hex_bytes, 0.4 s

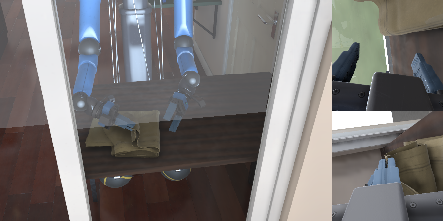R -133 902 1176, 90 29 -32, -32 95 -2, 3. L 19 942 1248, -41 47 -78, 22 88 42, 94. Base. Camera 1037, 0 58 82, 100 0 0

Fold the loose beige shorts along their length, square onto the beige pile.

85D8B27527517FE7C0FFF80080080080080080000B800800800
